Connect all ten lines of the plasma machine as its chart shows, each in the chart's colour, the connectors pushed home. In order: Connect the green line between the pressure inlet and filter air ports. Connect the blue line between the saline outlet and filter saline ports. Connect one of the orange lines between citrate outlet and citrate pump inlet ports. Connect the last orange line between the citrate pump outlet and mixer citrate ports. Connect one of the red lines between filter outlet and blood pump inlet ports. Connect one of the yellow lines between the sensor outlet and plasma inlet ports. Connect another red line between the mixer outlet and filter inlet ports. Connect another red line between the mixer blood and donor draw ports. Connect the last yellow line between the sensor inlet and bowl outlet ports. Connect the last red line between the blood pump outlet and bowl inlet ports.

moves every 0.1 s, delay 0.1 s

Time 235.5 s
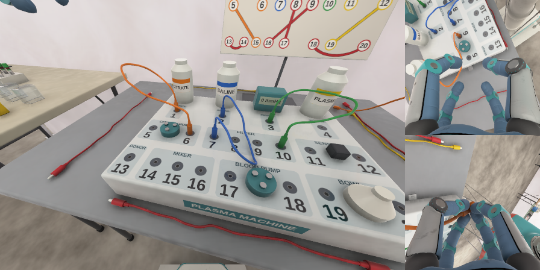C540 R621505290489576436440443444006t500485621i505500622m500505622r486500621e638444255 L451491310549586489507484402042t500527623i528500624m500472623r472500623e371456268 E500541

R503452512509489509500e495481496
R502454508509488509500e491472496
R500456504510488509500e490469492
R499458501510488510500e491471489
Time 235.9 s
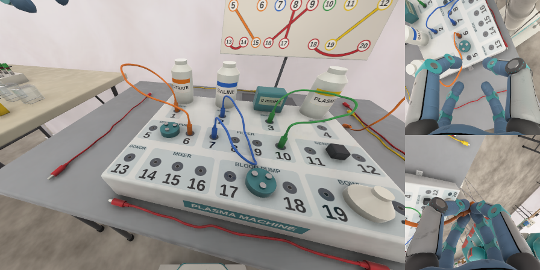C540 R622484296488582445459445427006t500485621i505500622m500505622r486500621e636435253 L451491310549587490507484402042t500527623i528500624m500472623r472500623e371456268 E500541

R498457499510488510500e490471488
R494457499509488509500e488472489
R489457500510487509500e486473490
R485457500510487509500e485473491
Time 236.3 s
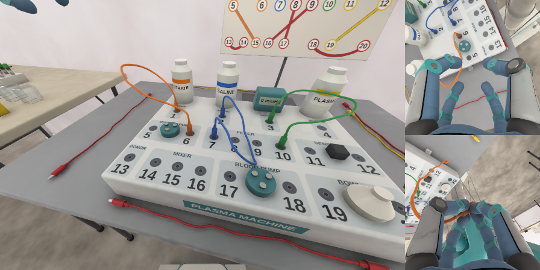C540 R621466297484588455481453414006t500485621i505500622m500505622r486500621e631423248 L451492310549587490507484402042t500527623i528500624m500472623r472500623e371456268 E500541

R482457500510488510500e484475491
R478462500510488510500e488482493 L500499499499498500500
R474470501510488509500 L500500499498496501500
R469481501509488509500 L500501500496491501500
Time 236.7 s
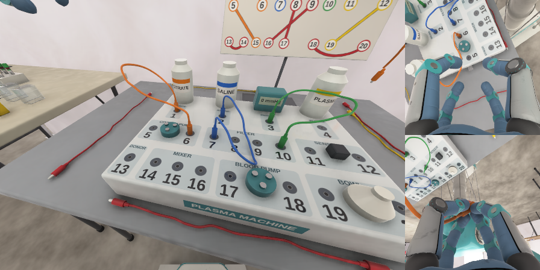C540 R613448298478591465505465406006t500485621i505500622m500505622r486500621e625412244 L451492310549586489508483402042t500527623i528500624m500472623r472500623e371456268 E500541

R465491502509488510500e507507498 L500503500494487502500
R461496502510488510500e511514501 L499504499492485502500
R458499502510489510500t500511494i480500486m500481486r515499492e508511502 L500504499492484502500
R454499502510489510500t500510494i481500487m500482487r514499493e501503503 L500504499492484502500
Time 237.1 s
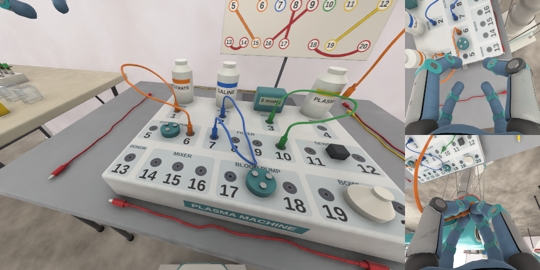C540 R597444299471592474526481405006t500485621i505500622m500505622r486500621e627414244 L451493310549587490525475406042t500527623i528500624m500472623r472500623e371455268 E500541

R450498503510488510500r514499493e496497504 L499504499492484502500
R448498503510488510500r514499493e493495506 L499505498492484503500
R448498503510489510500t500511494i480500486m500481486r515499491e492494507 L500506498492484503500
R448499503510489510500t500513493i478500483m500478484r518499489e490494509 L500506499492484502500
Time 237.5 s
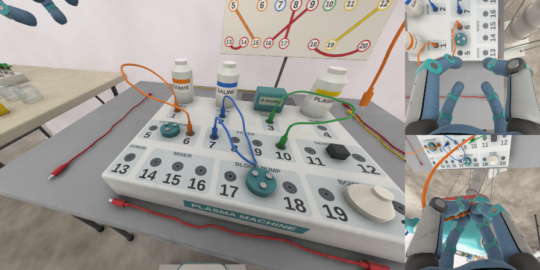C540 R576444300461590481545500410006t500485621i505500622m500505622r486500621e626413246 L451496310548587491548465419042t500527623i528500624m500472623r472500623e371454267 E500541

R448499503510488509500t500514492i475500481m500476482r520499488e488494511 L499506499491484502500
R448498503509489509500t500515491i474500479m500475480r521499486e486493513 L499506498491484502500
R448498504509490509500t500512493i477500483m500478484r518499489 L500506498492484502500
R448498504508491508500t500514492i476500481m500476482r520499488 L500506498492484503500
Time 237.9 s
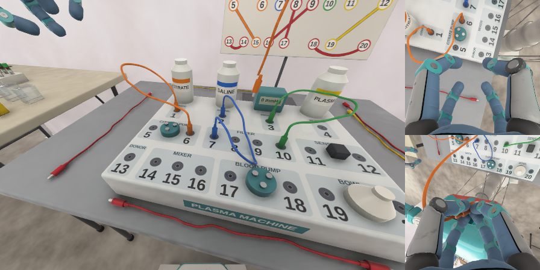C540 R552444302452586486558519421005t500486621i505500622m500505622r486500621e620410251 L451499310548588492567458439042t500527623i528500624m500472623r472500623e370454267 E500541

R448499503507492507500t500515491i474500479m500475480r521499486 L500506498492484503500
R448499503506493506500t500512493i477500483m500478484r518499489e475491517 L500506499492484502500
R449499503506494505500t500510494i480500485m500481486r515499491 L500506499492484502500
R450497503505495505500t500509495i481500487m500482487r514499492 L500505498492484502500
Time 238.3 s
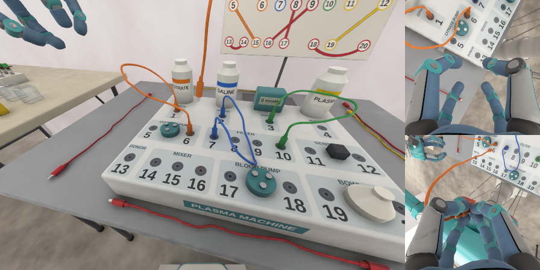C540 R529444303444582488565534432005t500486621i505500622m500505622r486500621e610407259 L450503310546588492581454463042t500527623i528500624m500472623r472500623e370454267 E500541

R453498503504496504500m500482488r514499492 L500506497492484503500
R457499503503497503500r514499493 L500506498492484503500
R461499502502497503500e472496512 L500506499492484502500
R466498502502498502500 L499505498492484502500
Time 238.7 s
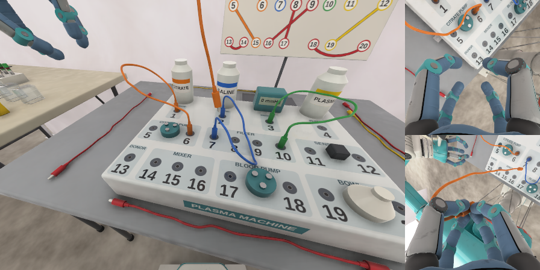C540 R508444305441580489567541439006t500486621i505500622m500505622r486500621e597405266 L450506309545589492588454490042t500527623i528500624m500472623r472500623e370454267 E500541

R469497502r514499492 L500505498492484502500
R473498501 L500506498491484502500
R478499501 L500506498491484503500
R482499501 L500506499492483503500
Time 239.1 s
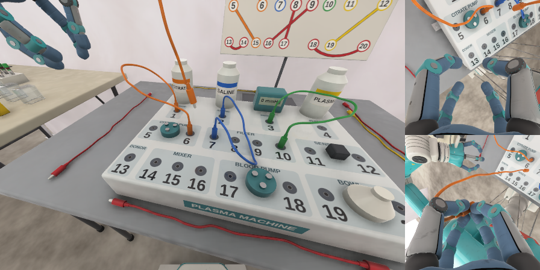C540 R494444306440579489568543441006t500486621i505500622m500505622r486500621e586404270 L450509309545589492589457518042t500527623i528500624m500472623r472500623e371454267 E500541

R486499500 L500506498492484502500e502496501
R490500499 L500505498492485502500e501498501
R494503499 L499504498493485502500e501500501
R498510500 L500504498494489502500e501499501
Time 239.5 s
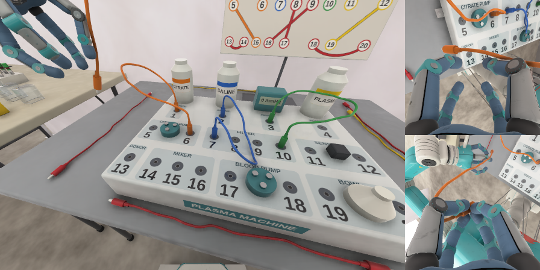C540 R487444306440579489568543440006t500486621i505500622m500505622r486500621e580404272 L450512308544590491582464544042t500527623i528500624m500472623r472500623e371453268 E500541

R500516499 L500503499496493501500
R500514499
R500510499 L500499499500499500500
R500505499
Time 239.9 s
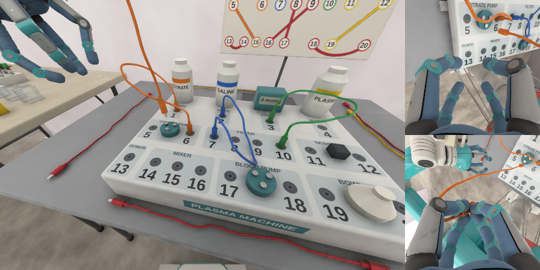C540 R486450306440579489568543440006t500486621i505500622m500505622r486500621e581405273 L450513308543590491577469556042t500527623i528500624m500472623r472500623e372453268 E500541

Rr514499492
Rr514499492
R500499499r514499492
Rr514499492
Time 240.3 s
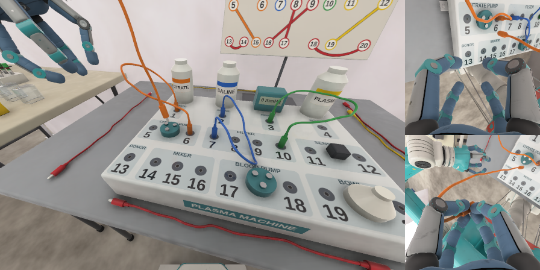C540 R487451306440579489568543440006t500486621i505500622m500505622r486500621e581406274 L450513308543590491577469556042t500527623i528500624m500472623r472500623e371453268 E500541

Rr514499492
Rr514499492
Rr514499492
Rr514499492
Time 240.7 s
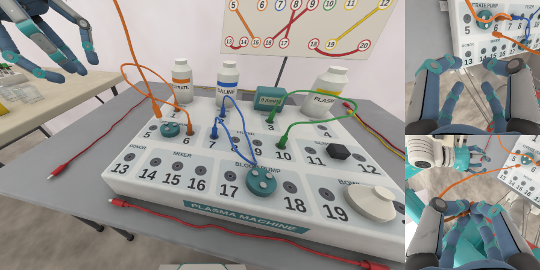C540 R487451306440579489568543440006t500486621i505500622m500505622r486500621e581406274 L450513308543590491577469556042t500527623i528500624m500472623r472500623e371453268 E500541

Rr514499492
Rr514499492
Rr514498492
Rr514498492
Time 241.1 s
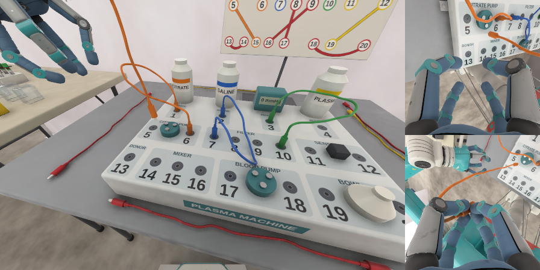C540 R486451306440579489568543440006t500486621i505500622m500505622r486500621e581406274 L450513308543590491577469556042t500527623i528500624m500472623r472500623e371453268 E500541

Rr514498492
Rr514498492
Rr514498492
Rr514498492
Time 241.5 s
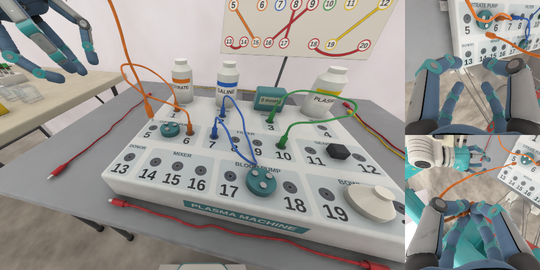C540 R486451306440579489568543440006t500486621i505500622m500505622r486500621e581406274 L450513308543590491577469556042t500527623i528500624m500472623r472500623e371453268 E500541

Rr514498492
Rr514498492
Rr514498492
Rr514498492
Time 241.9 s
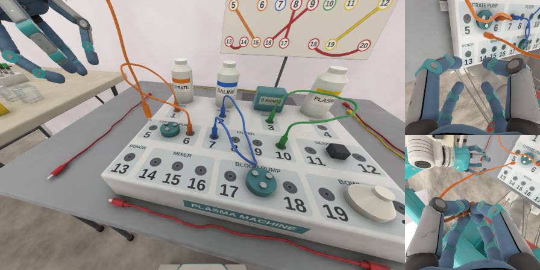C540 R486451306440579489568543440006t500486621i505500622m500505622r486500621e581406274 L450513308543590491577469556042t500527623i528500624m500472623r472500623e372453268 E500541

Rr514498492
Rr514498492
Rr514498492
Rr514498492
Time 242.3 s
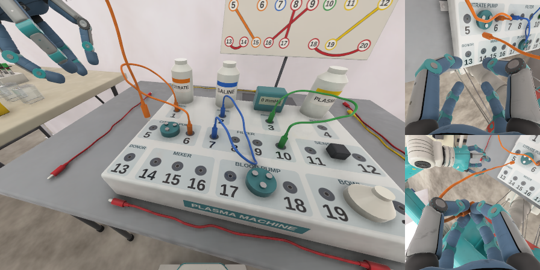C540 R486451306440579489568543440006t500486621i505500622m500505622r486500621e581406274 L450513308543590491577469556042t500527623i528500624m500472623r472500623e372453268 E500541

Rr514498492
Rr514498492
Rr514498492
Rr514498492
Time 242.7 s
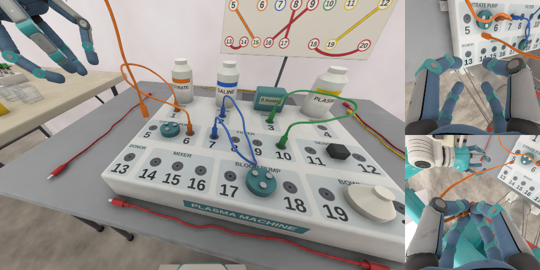C540 R486451306440579489568543440006t500486621i505500622m500505622r486500621e581406274 L450513308543590491577469556042t500527623i528500624m500472623r472500623e372453268 E500541

Rr514498492
Rr514498492
Rr514498492
Rr514498492 L502501500
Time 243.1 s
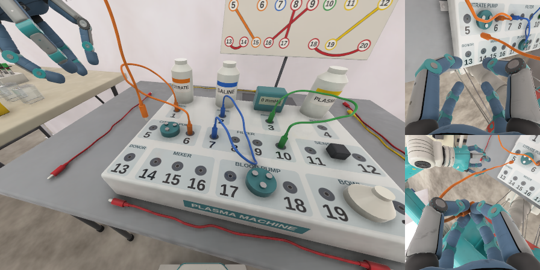C540 R486451306440579489568543440006t500486621i505500622m500505622r486500621e581406274 L450513308543590491577469556042t500527623i528500624m500472623r472500623e372453268 E500541

Rr514498492 L506506502500499498500
Rr514498492 L512514504499499496500
Rr514498492 L519523507498500493500
Rr514498492 L523529508498500492500t500499500i496500499m500503499r503500499
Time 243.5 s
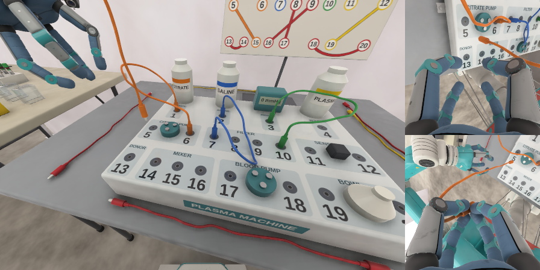C540 R486451306440579489568543440006t500486621i505500622m500505622r486500621e581406274 L453517309546588491575467557042t500527623i528500624m500472623r472500623e373456270 E500541

Rr514498492 L524528507499499493500t500486495i478500491m500521491r521500491
Rr514498491 L522524505500499495500t500497500i497500499m500503499r503500499
Rr514498491 L519517501500500497500t500485494i479500490m500521490r521500490
Rr514498492 L515511498t500504503i507500504m500493504r493500504
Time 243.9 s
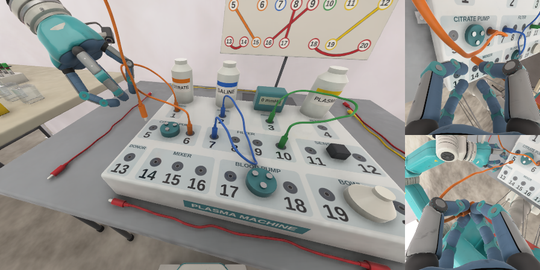C540 R486451306440579489568543440006t500486621i505500622m500505622r486500621e581406274 L463529313555583489571461558023t500519621i516500619m500484619r484500619e378466277 E500541

Rr514498492 L511506497
Rr514498492 L507504497i512500505
Rr514498492 L505502497t500503501
Rr514498492 L503500498
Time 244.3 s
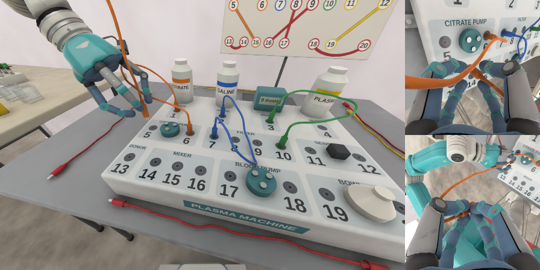C540 R486451306440579489568543440006t500486621i505500622m500505622r486500621e581406274 L468533312556582489571460558030t500522623i521500623m500479623r479500623e381469280 E500541

Rr514498492 L501499499
Rr514498492
Rr514498492
Rr514498492
Rr514498492 Lt500495500i494500500m500505500r505500500
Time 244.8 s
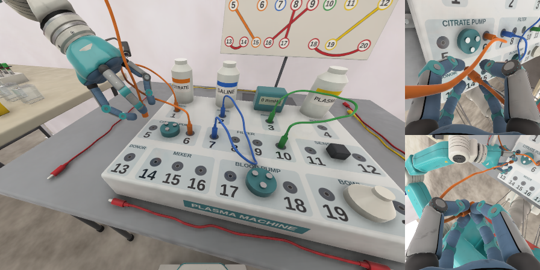C540 R486451306440579489568543440006t500486621i505500622m500505622r486500621e581406274 L469534312556582489571460558033t500523623i523500623m500477623r477500623e381469280 E500541

Rr514498492 Li490500500
Rr514498492 Lt500495500i495500500m500505500r505500500
Rr514498492 Lt500495500i495500500m500505500r505500500
Rr514498492 Lt500495500i497500500m500505500r505500500
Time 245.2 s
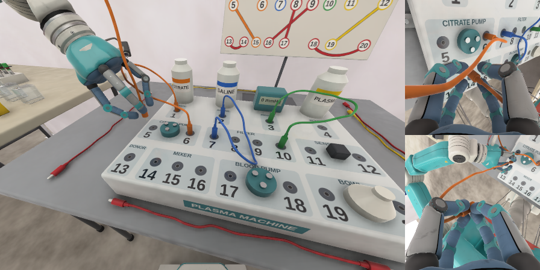C540 R486451306440579489568543440006t500486621i505500622m500505622r486500621e581406274 L469534312556582489571460558023t500518623i517500623m500482623r482500623e381469280 E500541

Rr514498492 Lt500497498i495500498m500505498r505500498
Rr514498492 Lt500485492i478500488m500521488r521500488
Rr514498492 Lt500497499i496500498m500504498r504500498
Rr514498492 Lt500490495i486500492m500514492r515500492
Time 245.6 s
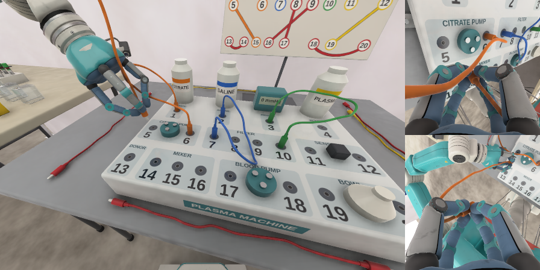C540 R486451306440579489568543440006t500486621i505500622m500505622r486500621e581406274 L469534312556582489571460558009t500511621i510500621m500489621r488500621e381469280 E500541

Rr514498492 Lt500481487i473500479m500527480r528500480
Rr514498492 Lt500476482i467500471m500533472r533500472
Rr514498492 Lt500479484i470500475m500530476r530500475
Rr514498492 Lt500480486i472500477m500528478r528500477
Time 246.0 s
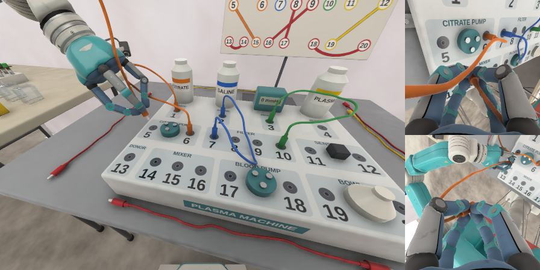C540 R486451306440579489568543440006t500486621i505500622m500505622r486500621e581406274 L469534312556582489571460558007t500510621i510500621m500490621r490500621e381469280 E500541

Rr514498492 Lt500481487i472500478m500527479r528500479
Rr514498492 Lm500528478r528500478
Rr514498492
Rr514498492 Lt500474479i464500465m500535466r536500466
Rr514498492 Lt500469471i460500453m500540454r540500454
Rr514498492 Lt500469470i460500452m500540453r540500453
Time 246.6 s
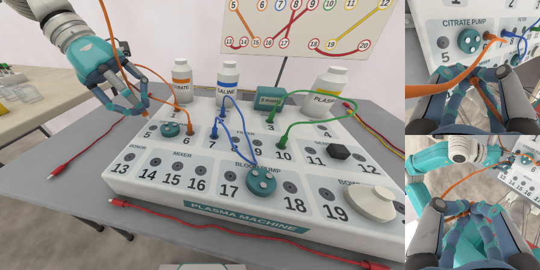C540 R486451306440579489568543440006t500486621i505500622m500505622r486500621e581406274 L469534312556582489571460558007t500510621i510500621m500490621r490500621e381469280 E500541

Rr514498492
Rr514498492
Rr514498492
Rr514498492
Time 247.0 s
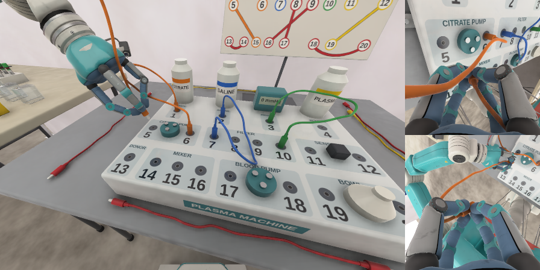C540 R486451306440579489568543440006t500486621i505500622m500505622r486500621e581406274 L469534312556582489571460558006t500509620i509500621m500490620r490500620e381469280 E500541

R502502497r514498492 L500499500500500501500
R505511493r514498492 L500501501502500505500
R509522490r514498492 L499503503503500510500
R514532486r514498492e516502498 L499505505504500515500
R515535484r514497492 L498507506505500517500
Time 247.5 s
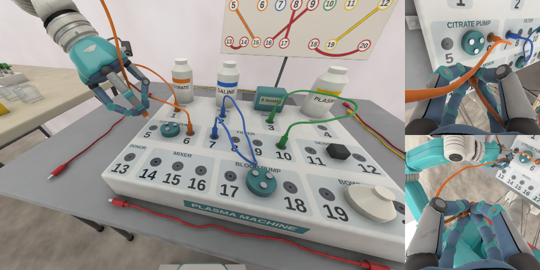C540 R489457304440579489568543440006t500486621i505500622m500505622r486500621e584406274 L469535313549587491574464557006t500509620i509500621m500490620r490500620e384467282 E500541

R513529485r514497492 L498509506505501517500
R508520489r514497492 L498510506504500515500
R504509495r514497492 L500510507503500509500
R501501498r514497492 L501509507501500504500
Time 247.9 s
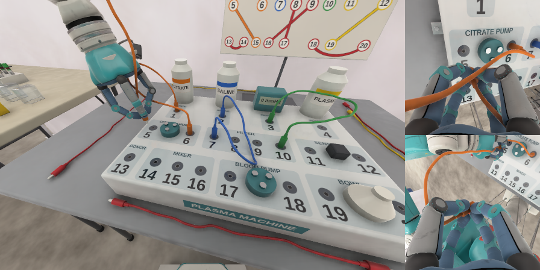C540 R494470298439579489567544440006t500486621i505500622m500505622r486500621e590408273 L467540316527596496581480555006t500509620i509500621m500490620r490500620e392463288 E500541

Rr514497492 L502505508
Rr514497492 L503500507
Rr514497492 L502498504
Rr514497492 L501498501501500500500
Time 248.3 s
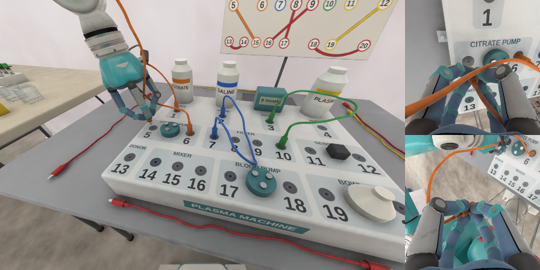C540 R494471298440579489567543440006t500486621i505500622m500505622r486500621e590408273 L468542320523597497582482555006t500509620i509500620m500490620r490500620e396464290 E500541

Rr514497492 L500498499
Rr514497492
Rr514497492
Rr514497492
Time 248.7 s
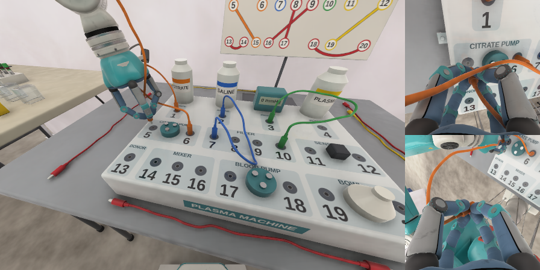C540 R494470298440579489568543440006t500486621i505500622m500505622r486500621e590408273 L468542320523597498582482555006t500509620i509500620m500490620r490500620e396464290 E500541

Rr514497492 L500500499500500501500
Rr514497492 L501504499500500503500
Rr514497492 L502507499499500503500
Rr514497492 L502508499499500502500e506502503
Rr514497492 L500508499e504502502
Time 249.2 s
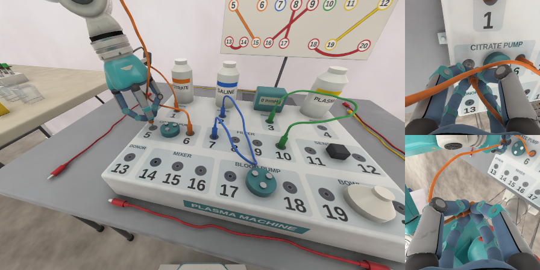C540 R494470298440579489568543440006t500486621i505500622m500505622r486500621e590408273 L469544320520598497582485555006t500509620i509500620m500490620r490500620e398465291 E500541

Rr514497492 L500506499
Rr514497492 L500505498
Rr514497492
Rr514497492
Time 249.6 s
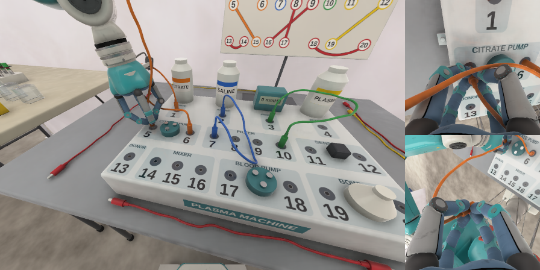C540 R494470298440579489568543440006t500486621i505500622m500505622r486500621e590408273 L469547320519598497582485555006t500509620i509500620m500490620r490500620e399465292 E500541

Rr514497492
Rr514497492
Rr514497492 L500503499
Rr514497492 L500505499
Rr514497492 L500508499
Rr514497492 L500511500
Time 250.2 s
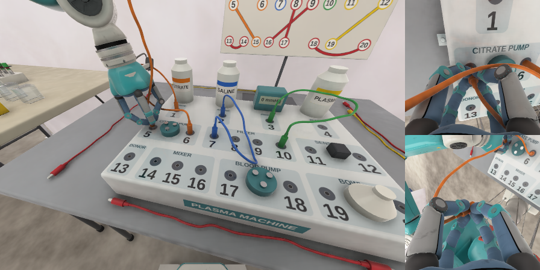C540 R494470298440579489568543440006t500486621i505500622m500505622r486500621e590408273 L469547320520598497582485555006t500509620i509500620m500490620r490500620e399465292 E500541

Rr514497492 L500513500
Rr514497492 L500511500
Rr514497492
Rr514497492 L500510500
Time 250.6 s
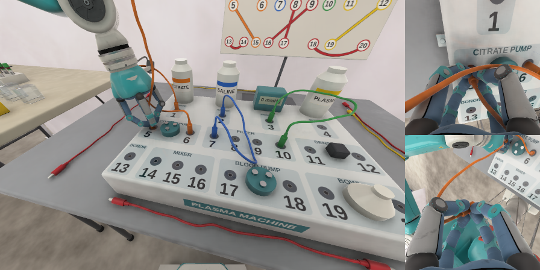C540 R494470298440579489568544440006t500486621i505500622m500505622r486500621e590408274 L469548321520598497582485555006t500509620i509500620m500490620r490500620e400467292 E500541

Rr514497492 L500508500
Rr514497492 L500504500
Rr514497492 L500502500
Rr514497492 L500502500500500500500
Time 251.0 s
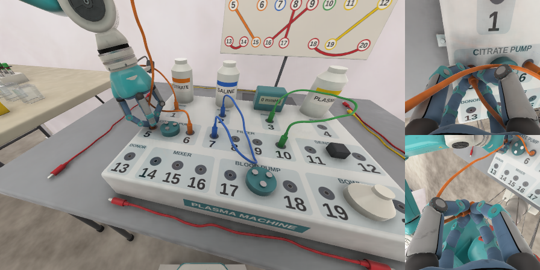C540 R494470298440579489568543440006t500486621i505500622m500505622r486500621e590408273 L469548320519598497582486555006t500509620i509500620m500490620r490500620e400466292 E500541

Rr514497492
Rr514497492
Rr514497492
Rr514497492 Lt500471474i461500456m500539456r539500457
Rr514497492 Lt500482486i472500476m500528476r528500477
Rr514497492 Lt500501499i497500497m500504497r504500497
Rr514497492 Lt500512503i512500503m500489503r489500503
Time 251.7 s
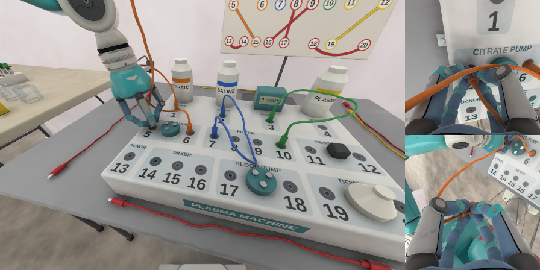C540 R494470298440579489568543440006t500486621i505500622m500505622r486500621e590408273 L469548320519598497582486555006t500509620i509500620m500490620r490500620e400466292 E500541

Rr514497492 Lt500513504i514500503m500487503r487500503
Rr514497492 Lt500512503i514500503m500486503r487500503
Rr514497492 Lt500504501i506500501m500494501r494500501
Rr514497492 Li501500500m500499500r499500500
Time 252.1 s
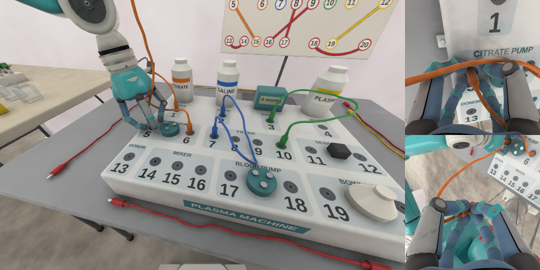C540 R494470298440579489568543440006t500486621i505500622m500505622r486500621e590408273 L469549320519598497582486555030t500522623i521500623m500479623r479500623e400467292 E500541

Rr514497492 L499497499
Rr514497492 L497493500t500493498i491500497m500509497r510500497
Rr514497492 L494486501t500487494i483500492m500517492r517500492
Rr514497492 L488476502t500501501i501500501m500499501r499500501
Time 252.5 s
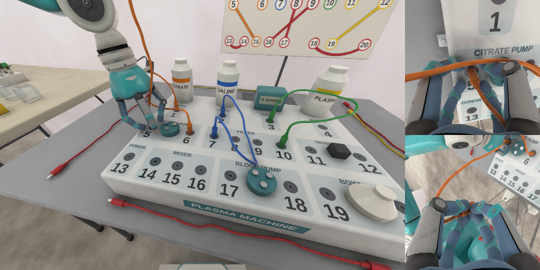C540 R494470298440579489568543440006t500486621i505500622m500505622r486500621e590408273 L468548320519598497582486555029t500521623i521500623m500479622r479500623e399466291 E500541

R500500499r514497492 L483467504t500505502
R499503499r514497492 L477460505t500508503r491500504
R499511497r514497492 L475457505t500508500i510500501m500490501r491500501
R498524494r514497492 L476455505t500506500i507500500m500493500
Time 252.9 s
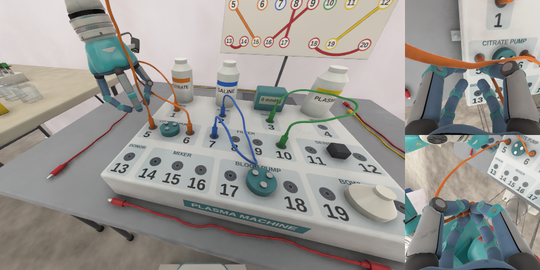C540 R494471298440579489568543440006t500486621i505500622m500505622r486500621e590408273 L461535322519598497582485555028t500521623i520500623m500480623r480500623e392459287 E500541

R498537491500500501500r514497492 L478455504e486475486
R497546490t501509495r514497492 L481458503499499501500
R497550489t501509495r514497492 L484467501498496503500t500502500i503500500m500497500r497500500
R497551490r514497492 L486484499496492506500
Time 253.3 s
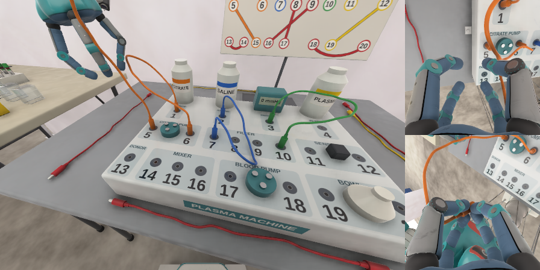C540 R493487295439578489567544440006t500486621i505500622m500505622r486500621e588412278 L451517324519598497582486556040t500527623i527500623m500474623r474500623e386449281 E500541

R497549492r514497492 L488497498495489508500
R498550493501500501500r514497492 L489507496494487509500
R499551494r514497492 L489512495494486510500
R499551495r514497492 L489514495494485510500
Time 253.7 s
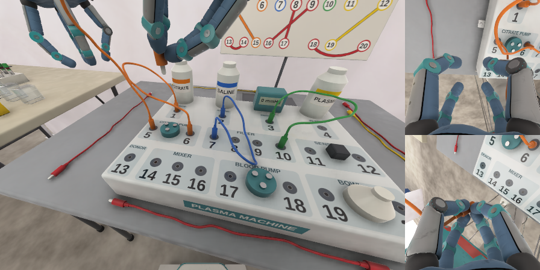C540 R492509291438578489567545440006t500486621i505500622m500505622r486500621e581421286 L445514323509599492573499568044t500528623i529500623m500471623r472500623e386446281 E500541

R499550496500500500500r514497492 L490515495494485510500
R499546496r514497492 L490515494494486510500
R500539497r514497492 L490515494494486510500
R500531498r514497492 L489515494493485510500
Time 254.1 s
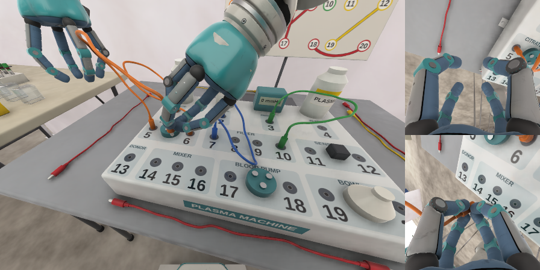C540 R491532290438578489567545441006t500486621i505500622m500505622r486500621e573435294 L440521321497599483555515582044t500528623i529500623m500471623r471500623e390448284 E500541

R500524500r514497492 L489515494493485510500
R500516500r514497492 L489515494494486510500
R500508499r514497492 L489515494494486510500
R500503498t501510495r514497492 L489515494494486510500
